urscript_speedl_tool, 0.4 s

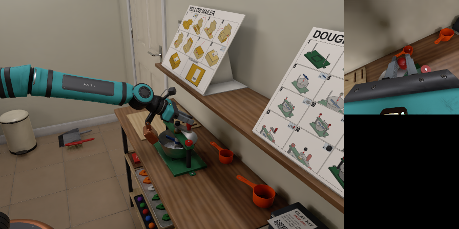R 59 524 986, 85 52 10, 12 0 -99, 22. Base. Camera 722, -1 45 89, 100 2 0

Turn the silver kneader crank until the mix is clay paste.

speedl(in_tool([0.000, 0.000, 0.000, 0.00, 0.00, 0.00]), a=5)
rq_move(216)
set_base([0.000, 0.000, 0.000])
